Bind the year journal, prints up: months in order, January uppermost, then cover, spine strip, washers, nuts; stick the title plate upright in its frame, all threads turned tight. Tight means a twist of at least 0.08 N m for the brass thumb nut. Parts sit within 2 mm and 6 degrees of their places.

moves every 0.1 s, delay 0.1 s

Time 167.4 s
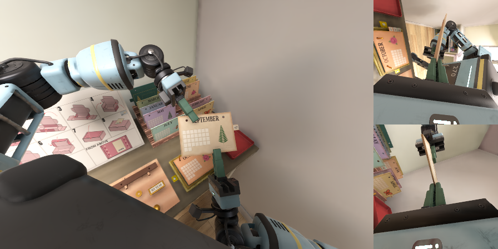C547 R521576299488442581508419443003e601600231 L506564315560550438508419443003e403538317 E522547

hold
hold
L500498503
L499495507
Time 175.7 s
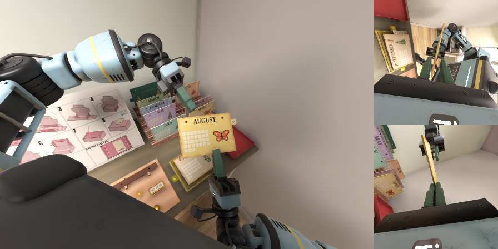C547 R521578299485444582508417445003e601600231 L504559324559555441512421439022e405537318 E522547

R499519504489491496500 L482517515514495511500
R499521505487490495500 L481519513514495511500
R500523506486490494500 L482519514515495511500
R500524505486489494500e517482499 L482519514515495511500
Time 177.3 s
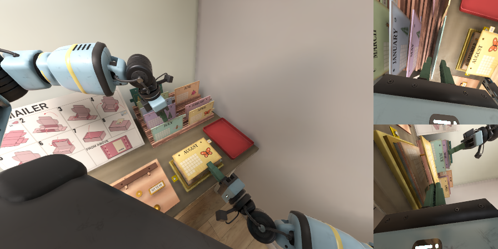C547 R520611304443500582500400500003e617584228 L475592345516598513557502418022e394529311 E522547

hold
hold
hold
R500503500498500499500 L501509500
R500505500497500498500 L501518499
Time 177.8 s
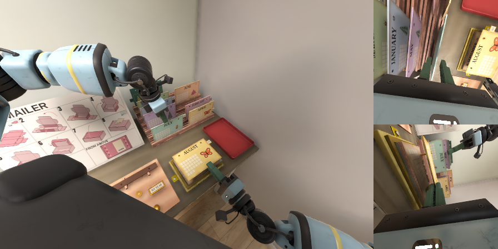C547 R520611304443500582500400500003e617585228 L475593345516598514556502418022e395528311 E522547

R500507500496500497500 L500521499
R500509500495500496500 L500519500500500500478
R500508501494500496500 L500512500
R500506501495500497510
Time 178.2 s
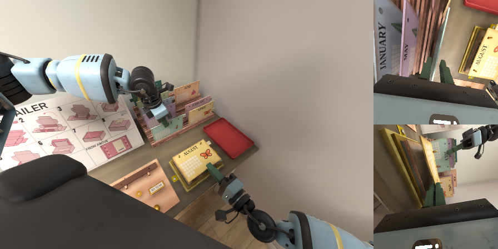C547 R520614304443507582496400506002e617583229 L475601345516598513557502418013e395531312 E522547

R500503500498500498507
hold
hold
R500500499
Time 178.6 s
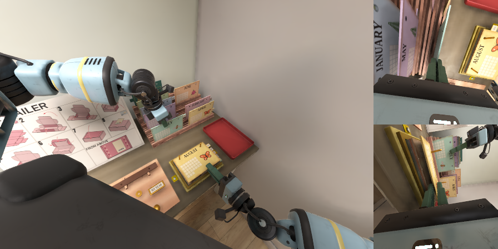C547 R520616305443512581493401510009e617582231 L475602345515598514557502418003e395532312 E522547

R503500495 L500494500
R507500490 L500484500
R510498485501501501500 L500469500
R510495483503502502513e508499483 L500457500e498482496
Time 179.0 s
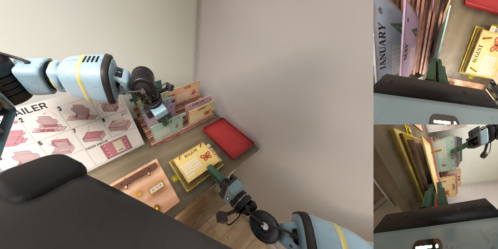C547 R521616302443512581492401510009e619582228 L475599345516598514557502418003e395531312 E522547

R506488488507504503500 L501450499e499478495
R501481494511507504500 L504449497498500499500e501480496
R498476497514509505500 L511461491492503497500
R497474497515509506500 L518474485486506495500
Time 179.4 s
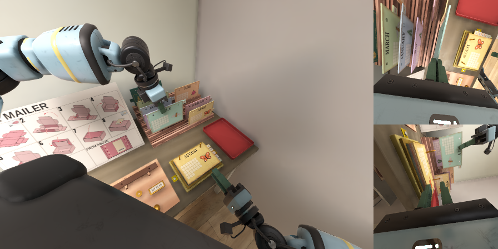C547 R524611297448502586497400501022e620584223 L476578345517598513557501418003e395523310 E522547

R497474496515509506500 L522487482483508495500
R498474496515509506500 L523494481483508494500
R498474496515509506500e485516503 L522497481483507493500
R497474496516509506500e484516506 L522496481483507493500
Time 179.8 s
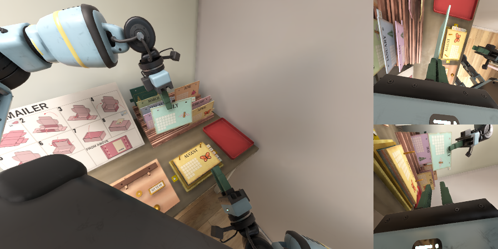C547 R523600296461479590504402479022e615592221 L485571337525596488547477414003e400522313 E522547

R497474495515509506500e482516506 L522496481483508494500
R498475495515509506500e482515505 L522496481484508494500
R499477495514509506500e482514506 L522495481484507494500
R499480495512508505500e484512506 L521495481483507494500
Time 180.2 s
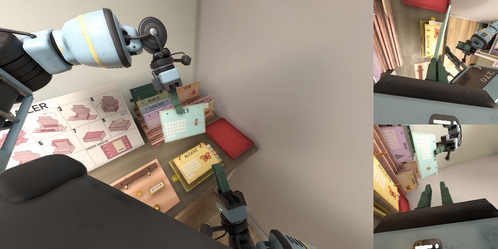C547 R522589294477455586508411456022e608598224 L494569329531587462533452419003e408526317 E522547

R499485496509506503500 L521495481483508493500
R499491498506504502500 L521494481483508493500
R500496499 L520494482484507494500
R500498501 L518494485486506495500
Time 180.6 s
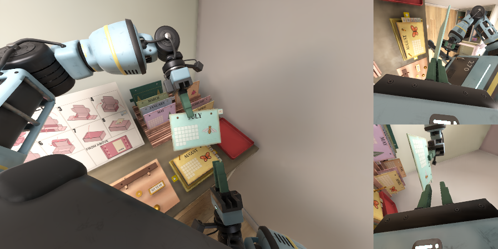C547 R522582292488443581508418443022e602602225 L504566321533571438518430431003e417531321 E522547

R499495507 L513496489490504496500
R497490513 L508498493493503497500
R497488516 L503499497
R498490515 L501500499
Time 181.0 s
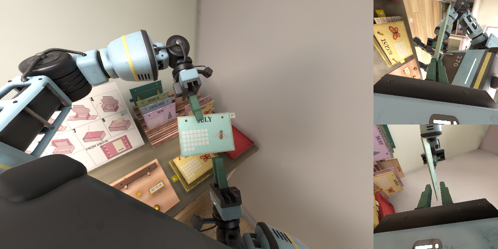C547 R521579296488442581508418443022e601602228 L510564316533557424508419443003e423536323 E522547

R499494509
hold
R500500500
R500500500500500500478
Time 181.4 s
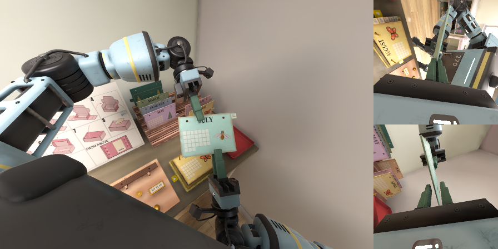C547 R521576299488442581508418443022e601601230 L510564316533557424508419443003e423536323 E522547

hold
hold
hold
hold
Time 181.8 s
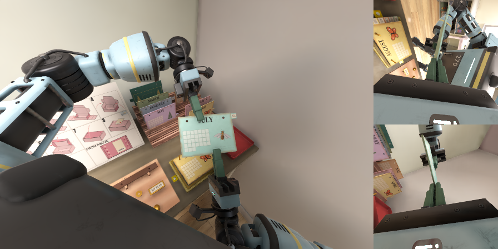C547 R521576299488442581508418443003e601601230 L510564316533557424508419442003e423536323 E522547

hold
L500500500500500501519
hold
hold
hold
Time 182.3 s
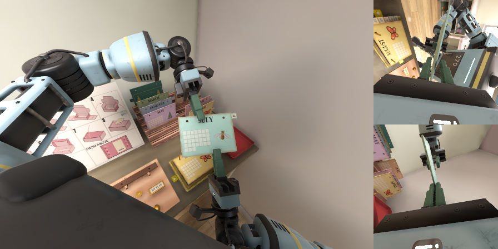C547 R521576299488442581508418443003e601601230 L510564316532557424509419443022e424536323 E522547

L499498503
L499494508
R500502501499499500500 L498489519501499500500e506490500
R500504501498498499500 L496485532503498500500
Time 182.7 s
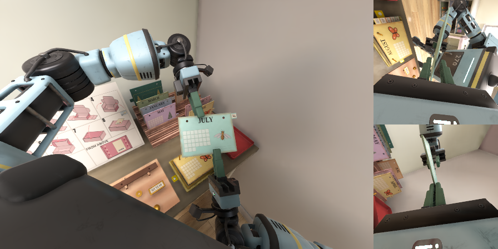C547 R521576299488442581508418443003e601601230 L510562318532557424509419442022e424535323 E522547

R500509502495496498500 L494488539507496500500
R499514504491493497500 L493499542512494501500
R499518505489491496500e516487498 L493506542515492501500
R499521505487490495500e518484499 L493509541517491501500
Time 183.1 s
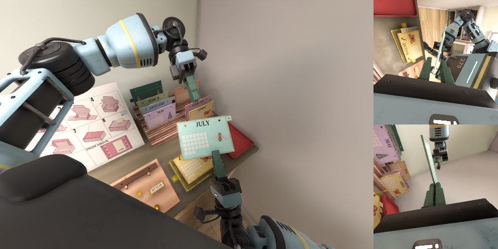C547 R521581300479451585510413452003e604599229 L507559335537567435514427433022e427531323 E522547

R499523506486490494500 L493510542517490501500
R499523506486489494500 L492510541517491501500
R500523505486489494500 L492510541517491502500
R500523504486489494500 L493509542517491502500
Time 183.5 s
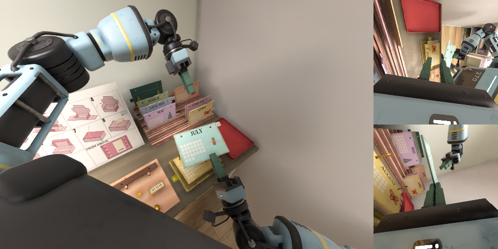C547 R520591303462471588508404472003e611592228 L503564353543581459525446420022e425528322 E522547

R500523504486490495500 L493508542517491501500
R500524504486490495500e511481504 L492508541517491501500e495494498
R500524503488491495500 L491508541517490501500
R501525502491493496500 L492507542517490501500
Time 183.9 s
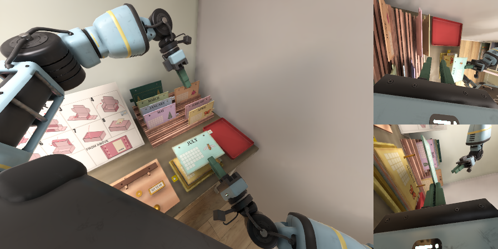C547 R520601304447492584503400493003e617585228 L500567371544589487538468413022e424527321 E522547

R500523501494496498500 L492508542517491501500
R500516501498498499500 L492507541518491501500
R500510501 L492511538516492501500
R500507500 L492517534514493501500
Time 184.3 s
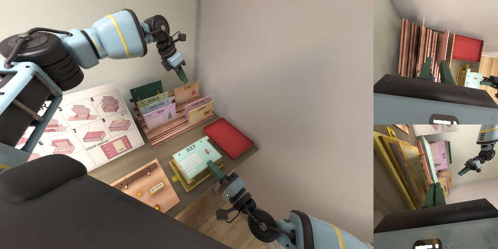C547 R520610305442500582500400500003e617584228 L496571389542589516551491414022e423527321 E522547

R500505500 L495520525510494500500
L498518512505497500500
L499513504502499500500
hold
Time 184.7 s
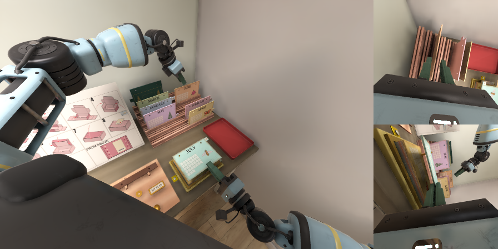C547 R520612305442500582500400500003e617586227 L494578398540587529556502417022e423530322 E522547

hold
hold
hold
R500502500498500499500 L500509500
R500505500496500498500 L500517500500499500500
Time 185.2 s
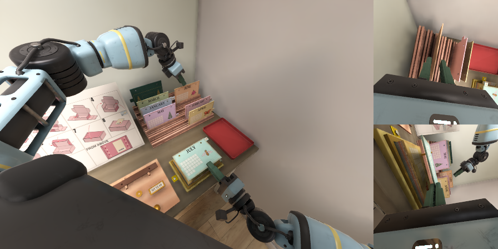C547 R520612305442500582500400500003e617586227 L493579398540587530557502418022e423531322 E522547

R500507500495500497500 L500521500
R500507501495500496500 L500518500500500500478
R500507500495500496500 L500512500
R500506500496500497510
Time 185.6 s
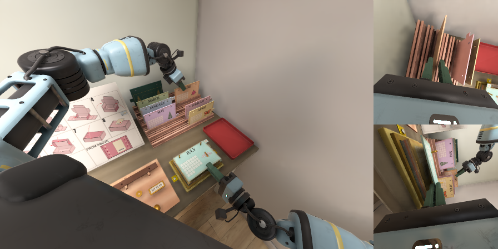C547 R520614305443509581495400507003e617584229 L493588398540587530557502418008e423534322 E522547

R500503500498500498507
hold
hold
R500500499 L500499500
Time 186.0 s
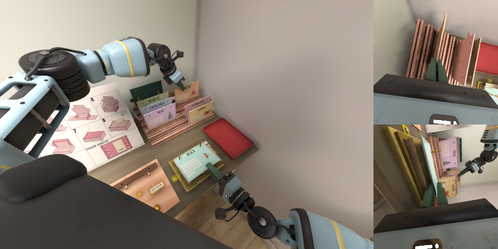C547 R520616305443512581492401510009e617582230 L493588398540587530557502418003e423535322 E522547

R503500495e503497498 L500493500
R507500490 L500484500
R510498485501501501500 L500470500e501482498
R510495483503502502513 L500457499e502476497
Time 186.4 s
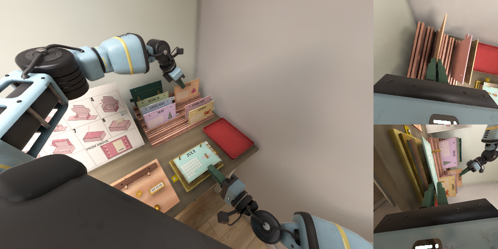C547 R522615302443512581493401510009e619581229 L493583398540587530557502418003e423533322 E522547

R506488488507504503500 L501449497e502477496
R501481493511507504500 L501450492498501499500
R498476496514509505500 L504464476492504497500
R497475497515509506500 L506481459486506495500
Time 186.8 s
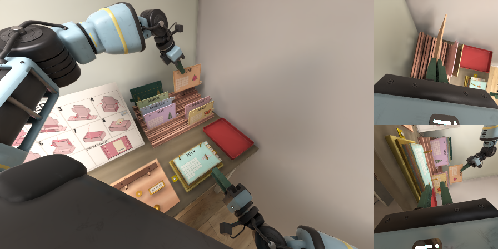C547 R524609297449499586498400498022e620584222 L494562395542587527556499417003e423524321 E522547

R497475497515509506500e488517501 L507495449484507494500
R497475496515509506500e486517503 L508502447483508494500
R497474495515510506500e485518502 L508506446482508494500
R498474495515510506500e483517503 L509506446482508493500
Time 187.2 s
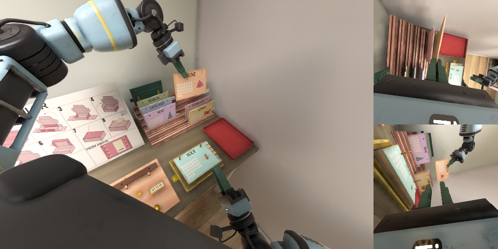C547 R523598296463475590505403476022e615592222 L498560374551586502546475415003e416523319 E522547

R498475495515509506500 L508505446483508493500
R498476495515509506500 L508505446482508494500
R499477495514509506500 L507505446482508494500e488512498
R499480495513508505500 L507505446482508493500e488512498
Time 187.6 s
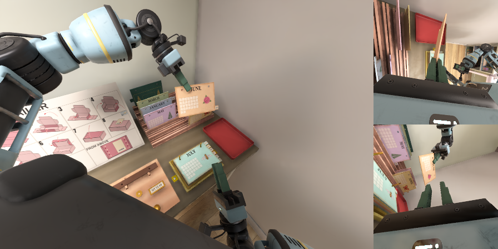C547 R522587293479453586508412454022e608599223 L501562351557578474532450420003e410528318 E522547

R499485496509506503500 L507504446483508493500
R499491497506503502500 L507504447483507493500
L507503450483507494500
R499499501 L506502455485507495500
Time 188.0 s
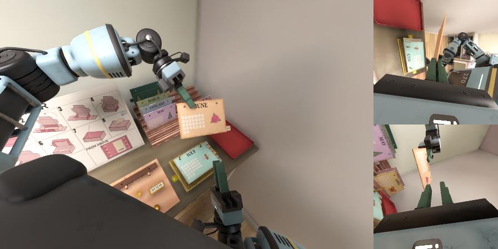C547 R522582292487442580508419443022e602603225 L505563325561560448516426434003e404535317 E522547

R499495507 L504502466489505496500
R498490513500501500500 L502502479493503497500
R497488516 L501501491
R498490516e497495513
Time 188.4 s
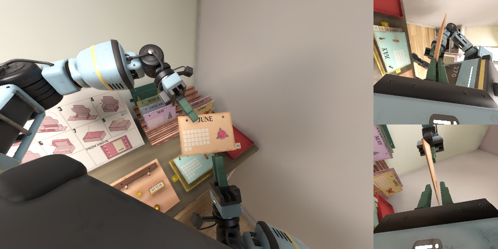C547 R521579296488442580508419442022e601602227 L506564315560551438509419442003e404539317 E522547

R499494510
hold
hold
R500500499500500500478 L500500500499500500500
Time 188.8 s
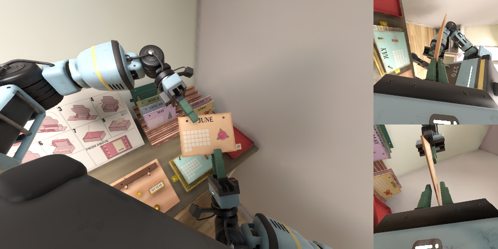C547 R521576299488442581508419442022e600601230 L507564315560551438509419442003e404539317 E522547

hold
L500500500500500500500
hold
hold
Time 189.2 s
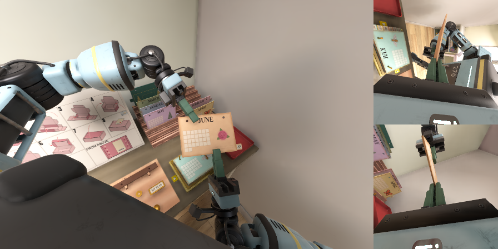C547 R521576299488442581508419443003e600601230 L507564315560550438509419443003e404539317 E522547

hold
L500500500500500500519
hold
hold
hold
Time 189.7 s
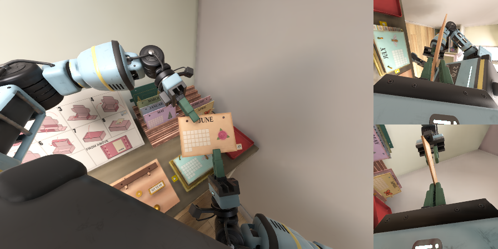C547 R521577299488442581508419443003e600601230 L507564315560550438509419443022e404539317 E522547

L499498503
L499494509
R500501501499499500500 L496489518501500501500e504490501
R500504502497498499500 L492486530503499503500
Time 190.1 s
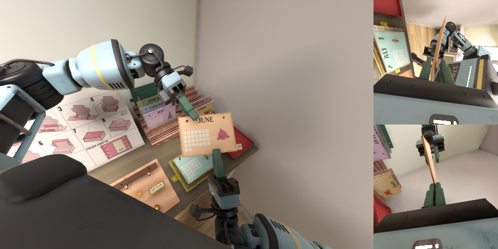C547 R521577299488442581508419443003e600601230 L506563317560550438509419443022e404539317 E522547

R500509502495496498500 L486491534507497505500
R500515503492493497500 L480504529511496509500
R500518505489491496500 L476512524514495511500
R499521505487490495500 L476514522516495511500
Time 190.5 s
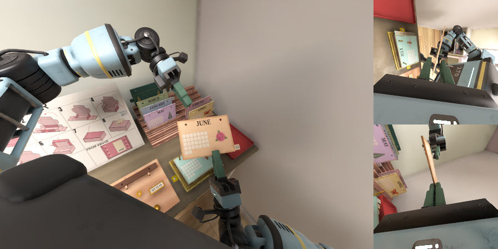C547 R521581300481449584509414449003e604599229 L500560329558561445517425436022e404534317 E522547

R499523505486490494500 L476515521515495511500
R499523505486490494500e517484499 L475515522515495512500
R499523505486489494500e517482501 L475514522515495512500
R499523505486489495500e515482501 L475513522515496512500e491490494
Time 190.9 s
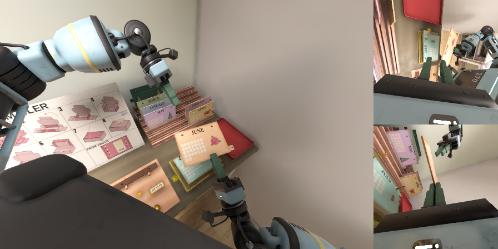C547 R520590302465468588508405469003e611593227 L489567339549580465534446423022e399530314 E522547

R500523504486490495500 L475513523515495512500e492491494
R500524503486490494500 L475513522515495511500e492492494
R500524503488491495500 L475513522515495511500e491496494
R500525503490493496500 L475512522515495511500e494497496
